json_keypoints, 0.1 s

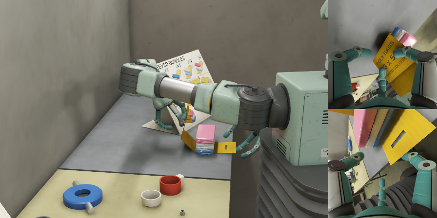R 392 160 33, -15 80 -57, -16 -59 -79, 93, tips 0 -54 147, 48 28 147, -47 27 147. L 494 352 88, -13 -49 -86, 72 -64 25, 53, tips 0 34 135, 30 -18 136, -30 -17 136. Base. Camera -1050 566 674, 94 -10 -32, -10 -99 -1
{"right": {"points": [409.9, 63.2, 102.0, 400.9, 193.3, 77.7, 382.5, 126.1, -11.6], "thumb": [0.0, -54.4, 146.7], "index": [47.7, 27.8, 146.6], "middle": [-47.2, 26.9, 146.7]}, "left": {"points": [509.7, 410.0, 191.8, 520.1, 328.0, 97.5, 467.1, 375.0, 79.2], "thumb": [0.0, 34.2, 135.4], "index": [30.3, -17.5, 136.0], "middle": [-29.8, -17.4, 135.7]}, "base": [0.0, 0.0, 0.000]}

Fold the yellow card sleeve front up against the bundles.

{"right": {"points": [406.4, 61.0, 107.6, 392.9, 191.1, 84.4, 384.5, 124.0, -7.3], "thumb": [0.0, -54.6, 146.7], "index": [47.8, 27.7, 146.6], "middle": [-46.7, 27.4, 146.7]}, "left": {"points": [515.4, 432.7, 176.2, 527.7, 344.9, 86.1, 469.8, 395.3, 64.4], "thumb": [0.0, 37.4, 139.4], "index": [33.3, -19.0, 139.9], "middle": [-33.0, -19.0, 139.9]}, "base": [-0.1, 0.1, 0.000]}
